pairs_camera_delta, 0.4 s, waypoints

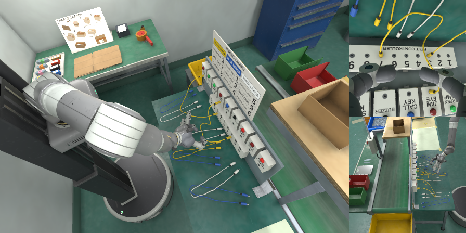R 135 93 961, 70 -5 72, -50 -75 43, 34, tips 0 -30 158, 30 125 157, 0 28 160, -30 124 157. Base. Camera 1781, -13 -54 -83

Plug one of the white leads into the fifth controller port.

position x=+28 y=+39 z=+30 rotation rx=-0.4 ry=-1.1 rz=-0.4 grip=-1 thumb thumb_x=+0 thumb_y=+0 thumb_z=+0 index index_x=+0 index_y=+0 index_z=+0 middle middle_x=+0 middle_y=+1 middle_z=+0 ring ring_x=+0 ring_y=+0 ring_z=+0 | base forward=+0 left=+0 turn_left=+0.0
